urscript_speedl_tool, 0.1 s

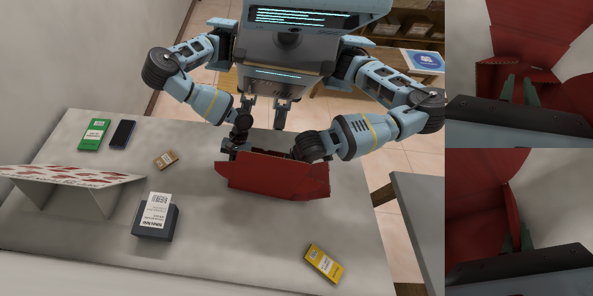R 50 744 364, -12 83 -55, -97 0 23, 9. L 258 697 327, 2 100 7, -22 7 -97, 20. Base. Camera 770, 1 85 53, 100 -1 0

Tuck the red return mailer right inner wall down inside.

speedl(in_tool([0.002, 0.004, 0.002, 0.00, 0.00, 0.00]), a=5) # right
rq_move(245) # right
speedl(in_tool([0.000, 0.000, 0.000, 0.00, 0.00, 0.00]), a=5) # left
rq_move(210) # left
set_base([0.000, 0.000, 0.00])
